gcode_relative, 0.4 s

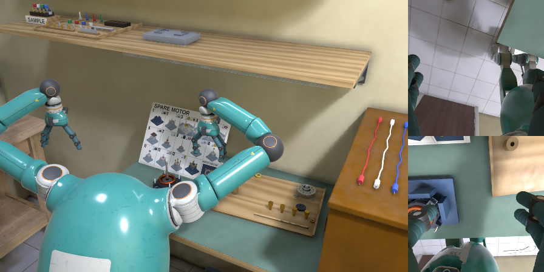R 426 -230 1064, 0 -1 -100, -26 -97 1, 95, tips 0 -57 145, 12 55 147, -12 56 147. L 320 341 1095, 0 0 -100, 0 -100 0, 126, tips 0 75 145, 12 -74 147, -12 -74 147. Camera -834 -500 1815, 86 20 -46, 22 -98 0

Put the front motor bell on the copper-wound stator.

T1 G91 G1 X27.9 Y-98.9 Z-19.5 A0.0 B0.4 C1.1 S95.3
